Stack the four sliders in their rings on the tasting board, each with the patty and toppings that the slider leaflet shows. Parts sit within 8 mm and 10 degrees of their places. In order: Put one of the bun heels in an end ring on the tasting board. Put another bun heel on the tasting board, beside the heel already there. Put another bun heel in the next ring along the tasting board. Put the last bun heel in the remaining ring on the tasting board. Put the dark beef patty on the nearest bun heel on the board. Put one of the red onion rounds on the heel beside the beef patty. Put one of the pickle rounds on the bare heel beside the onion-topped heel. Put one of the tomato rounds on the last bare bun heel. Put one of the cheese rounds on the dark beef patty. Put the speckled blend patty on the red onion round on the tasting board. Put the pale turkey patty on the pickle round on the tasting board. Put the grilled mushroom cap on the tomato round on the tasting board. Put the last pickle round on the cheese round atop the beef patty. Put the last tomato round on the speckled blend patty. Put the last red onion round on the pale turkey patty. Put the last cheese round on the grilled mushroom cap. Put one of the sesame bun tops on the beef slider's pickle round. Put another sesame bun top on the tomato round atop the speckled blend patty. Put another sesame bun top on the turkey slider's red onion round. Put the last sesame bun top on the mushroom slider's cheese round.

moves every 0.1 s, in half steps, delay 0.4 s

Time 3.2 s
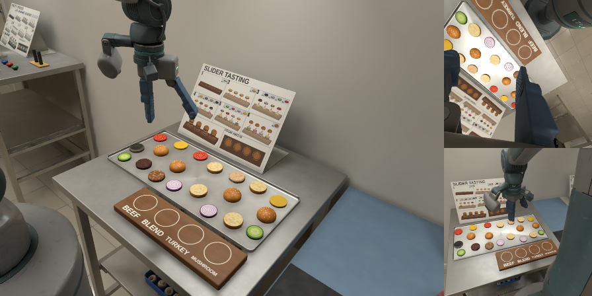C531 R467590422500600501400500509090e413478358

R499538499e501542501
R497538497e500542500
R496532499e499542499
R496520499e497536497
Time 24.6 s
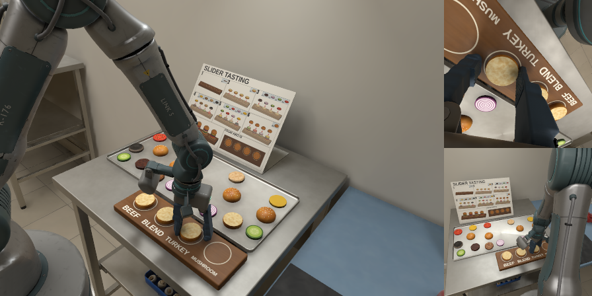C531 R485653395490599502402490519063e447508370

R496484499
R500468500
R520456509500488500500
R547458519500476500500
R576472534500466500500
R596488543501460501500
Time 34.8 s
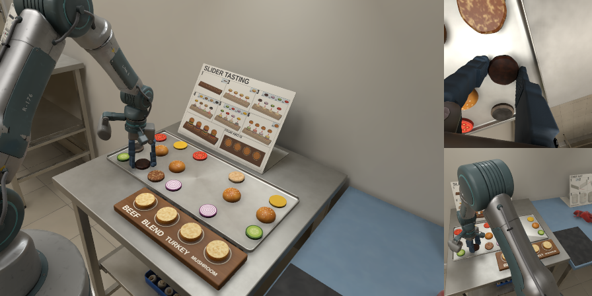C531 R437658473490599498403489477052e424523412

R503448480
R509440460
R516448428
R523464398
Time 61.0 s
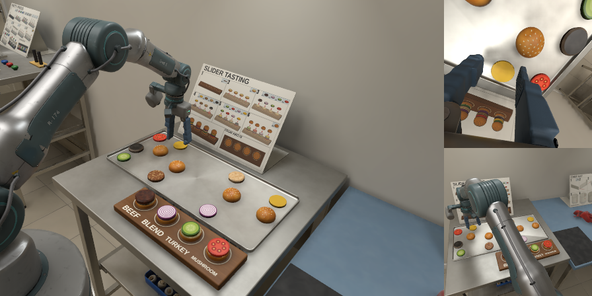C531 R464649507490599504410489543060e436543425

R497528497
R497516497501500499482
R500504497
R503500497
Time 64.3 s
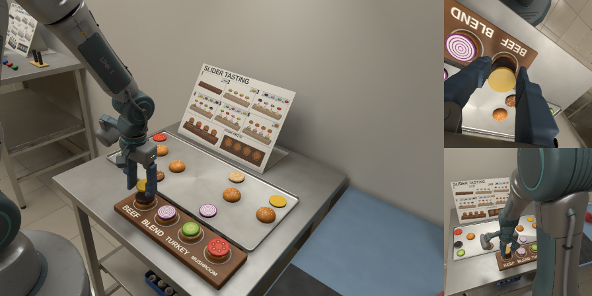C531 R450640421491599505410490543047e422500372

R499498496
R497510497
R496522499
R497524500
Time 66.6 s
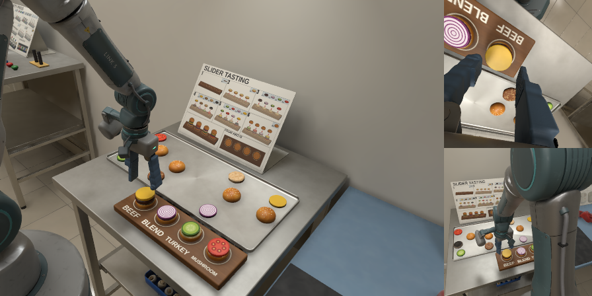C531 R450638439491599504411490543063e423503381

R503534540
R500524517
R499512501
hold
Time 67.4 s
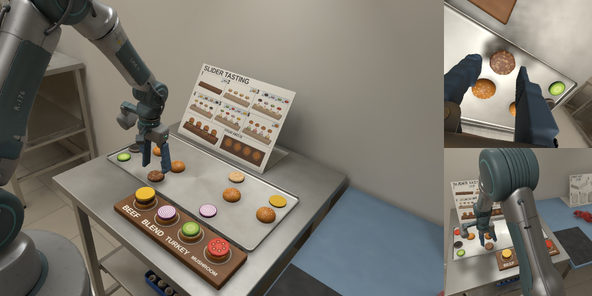C531 R451648461490599504411489543063e429514399

R497534497
R499536499
R499528499
R499516499501500499484
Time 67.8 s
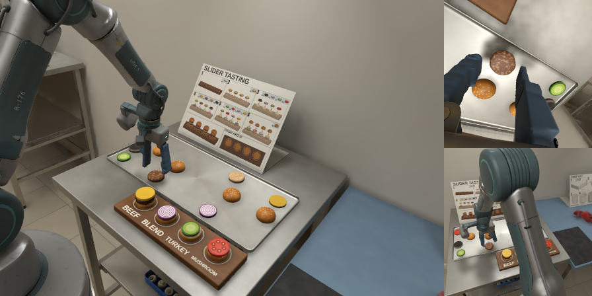C531 R451650461490599505411489544063e429516401

R499506496
R500500494500500500500
hold
R500498500
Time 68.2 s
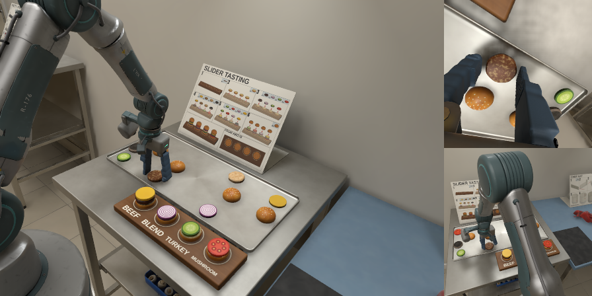C531 R452657461490599505411489543063e431519404

hold
hold
R497498497500500500494
hold
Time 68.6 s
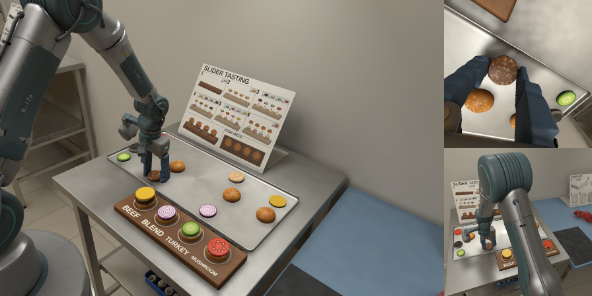C531 R452658461491599505411489543052e431519404

hold
hold
R499482499
R499464496
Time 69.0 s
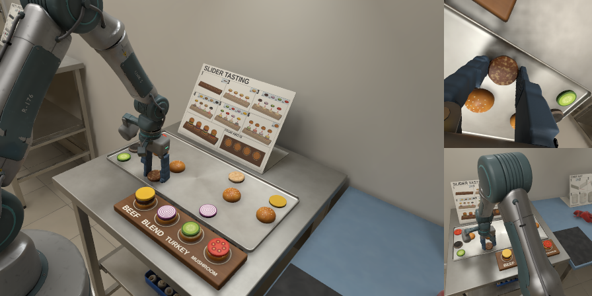C531 R452658461491599505410490543052e431519404

R503436486
R507418470
R519422436
R529444404
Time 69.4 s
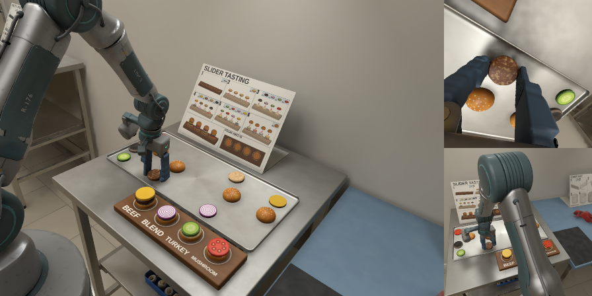C531 R452655461490599505411489543051e430517402

R534468384
R534484379
R534494379
R534498381
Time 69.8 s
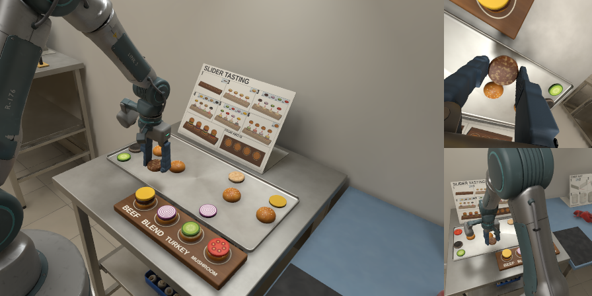C531 R457639446490599506411489543051e428507388

R530504394
R524512414
R516518445
R507520470
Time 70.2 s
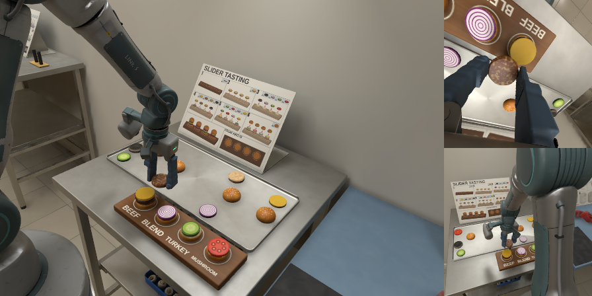C531 R464638424490599506411489543051e428502374

hold
R499504496
hold
hold
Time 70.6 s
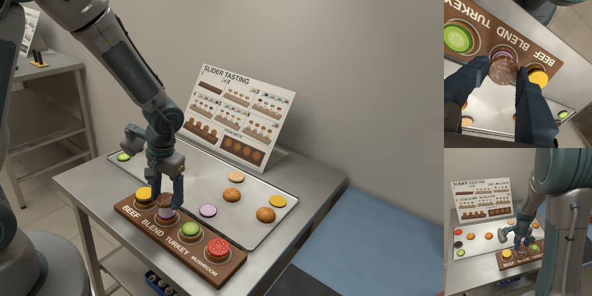C531 R468642411490599505411489543051e431502370

R499506499
R499514499
R499518499
R500518497
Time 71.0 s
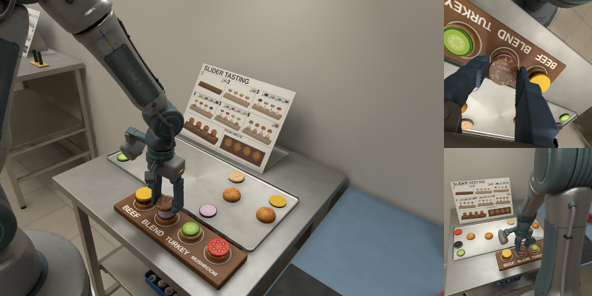C531 R469642411491599504410490543051e431502370

R499514496
R497508497501500499510
R497502500
R496500501500500500500
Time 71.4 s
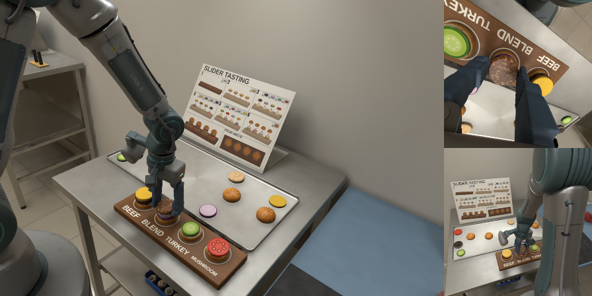C531 R469647411491599504411490543051e434503373

hold
R497498500
hold
R497496497
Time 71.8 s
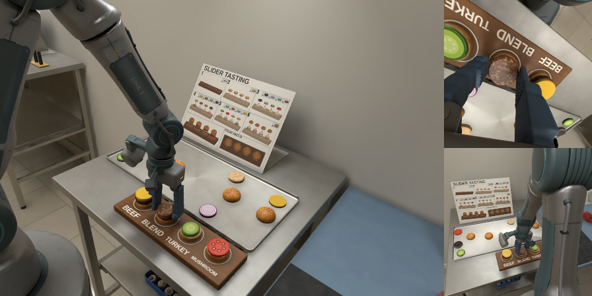C531 R468648411491599504410490543062e435504373

hold
hold
hold
R499482499
R501466501
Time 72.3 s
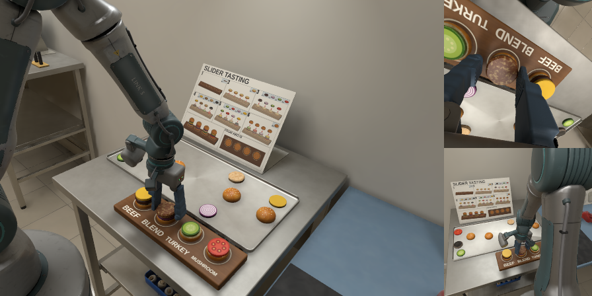C531 R468648411491599504410490543062e435504373

R517454517
R537458540
R563474567
R580494584
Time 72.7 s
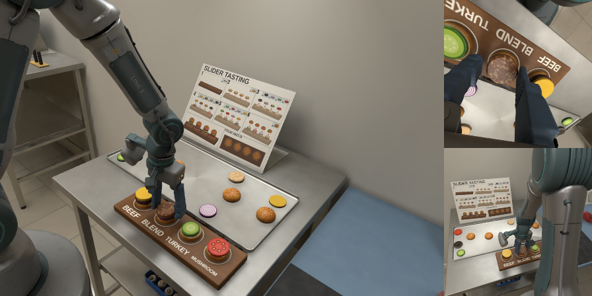C531 R469643411491599505411490543062e432503372

R587506591
R589510592
R587510591
R587510591
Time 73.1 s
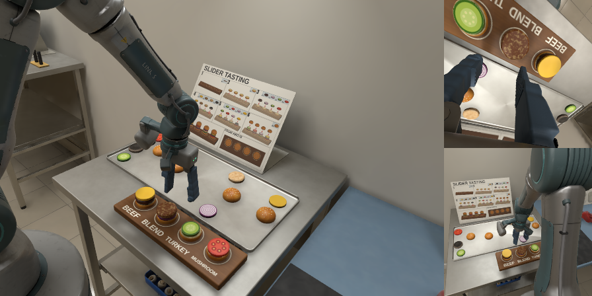C531 R483639427490599504411489543062e438506377

R587510591
R586514589
R576518580
R563520564
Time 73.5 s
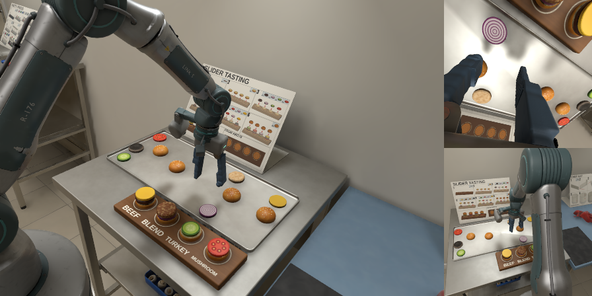C531 R502642447490599504410489543062e450519390

R539520540
R520518520
R506510509
hold
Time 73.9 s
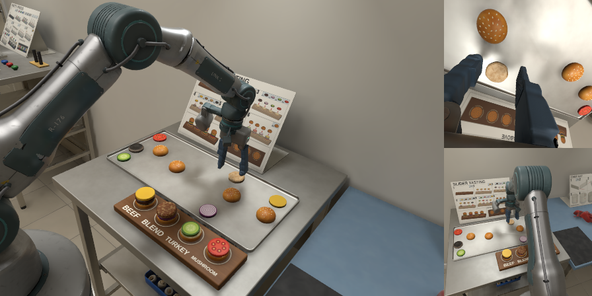C531 R517646463490599504411489543062e461535401

hold
hold
R497508497
R497522497
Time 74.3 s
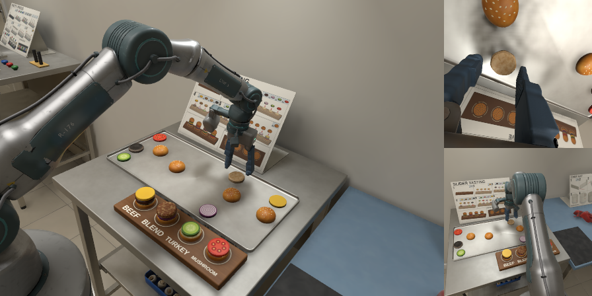C531 R518649465490599504410489543062e463540403

R496534499
R496536499
R496526499
R496514499501500499485
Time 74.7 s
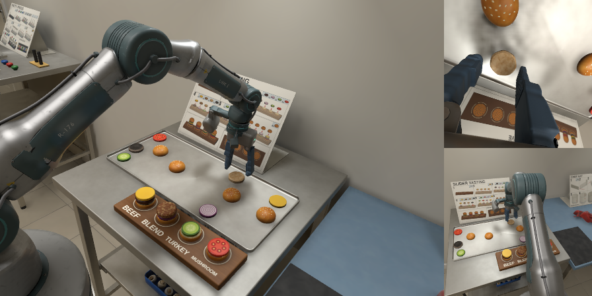C531 R518651465490599505410489543062e464541404

R499506499
R501500496
hold
hold
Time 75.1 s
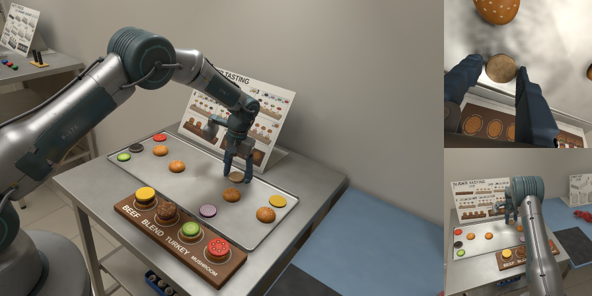C531 R518657465491599505410490543062e465543405

hold
hold
R499496499500500500494
hold
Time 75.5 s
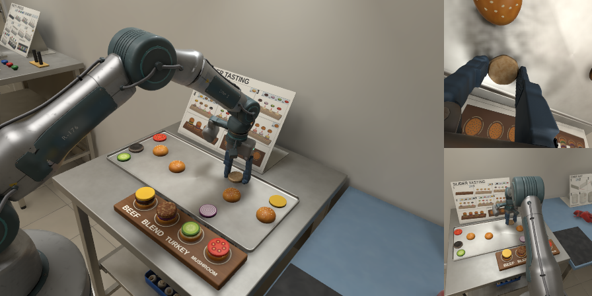C531 R518658464491599505410490543052e465543405

hold
hold
hold
hold
hold
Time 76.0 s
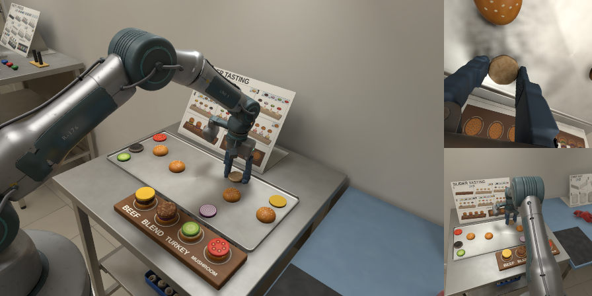C531 R519658465491599505410490543051e465544405

hold
R497478497
R494460494
R486444477
R476438453
R461448421
R445466394
R438480381
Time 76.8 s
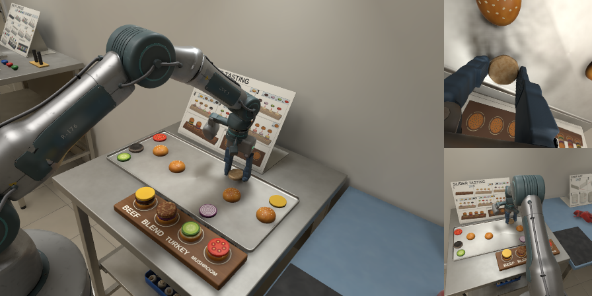C531 R517651463491599505410490543051e463539403

R438484378
R438486378
R440488380
R438488381
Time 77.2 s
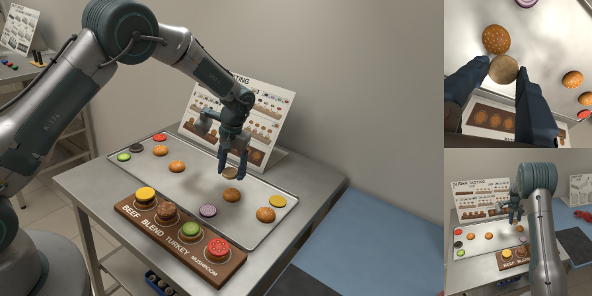C531 R508644443492599506410490543051e455522390

R440490382
R445492391
R454498408
R468506439
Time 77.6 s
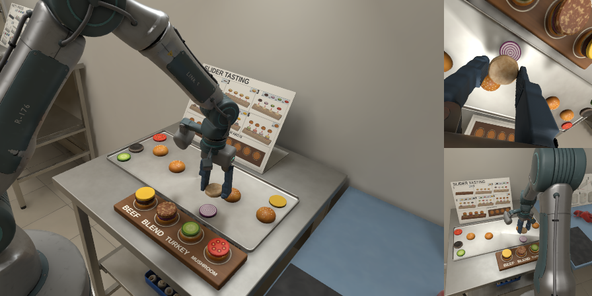C531 R498642421492599506410490543051e446509375

R482510465
R493506484499500501500
hold
R497498497
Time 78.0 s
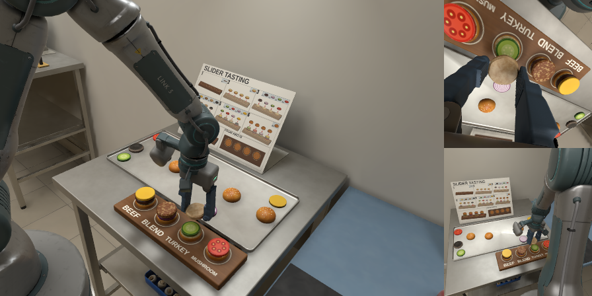C531 R487641398491599506410490543051e439504365

hold
hold
hold
R499506499
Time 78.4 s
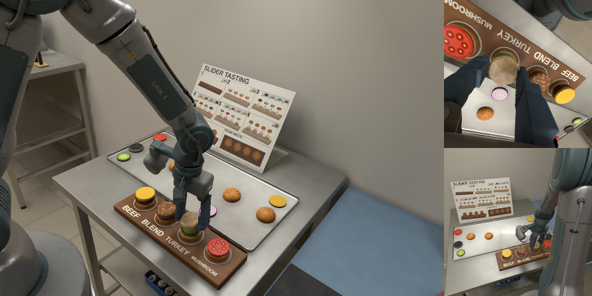C531 R486642397491599505411489543051e440504365

R499514499
R499518499
R499518499
R499514499
R499508499500500500510
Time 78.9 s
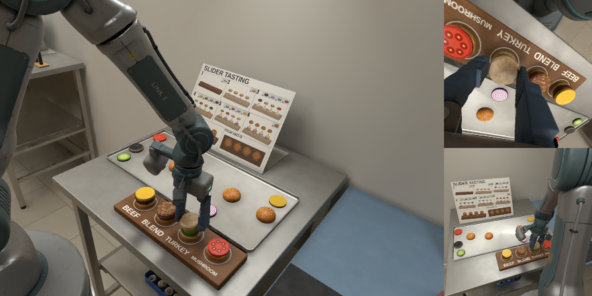C531 R486644397491599505411490543051e441504366

R496502499
R494498500
hold
hold
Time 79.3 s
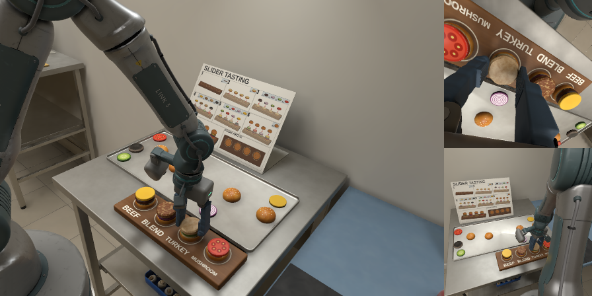C531 R486648397491599505411489543051e443506367

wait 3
R499482499
R496466501500498500500
R483452517500486500500
R469450539500472500500
